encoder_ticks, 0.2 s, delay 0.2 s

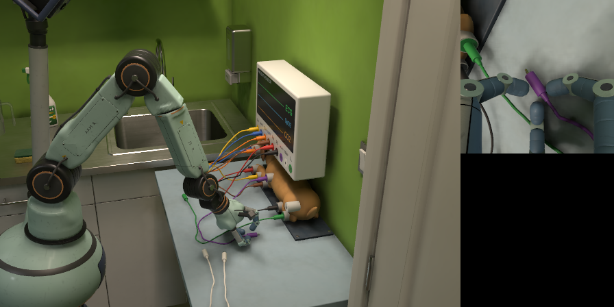R joints 15 28 126 -47 -23 -155, 503 -73 12, 59 11 -80, -79 -15 -60, 24, tips 0 -19 133, 17 10 133, -18 10 132. Torso joints 282. Camera 130 -1302 887, 23 88 -43, 97 -25 -1
2217,2369,3485,1513,1789,283,24,0,-19,133,17,10,133,-18,10,132,282

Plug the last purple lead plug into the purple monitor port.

2216,2384,3484,1537,1779,256,10,0,-15,133,10,6,132,-12,7,132,282
